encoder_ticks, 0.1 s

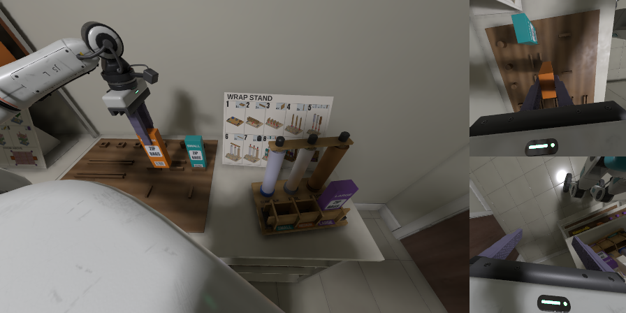R joints -1 116 21 111 -58 97 -152, 340 -390 311, 0 0 -100, 0 100 0, 128. L joints 105 96 -88 109 -86 107 -43, 320 505 205, 0 0 -100, -84 -55 -1, 30. Torso joints 354. Base. Head 34 45. Camera 137 45 525, 59 39 -71, 56 -83 0
2036,3372,2287,3312,1387,3153,322,128,3243,3145,1050,3292,1069,3262,1554,30,354,0,0,2048,2434,2560

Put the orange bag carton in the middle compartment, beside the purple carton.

2036,3372,2287,3311,1387,3153,322,128,3234,3106,1072,3373,1113,3261,1690,29,354,0,0,2048,2434,2560
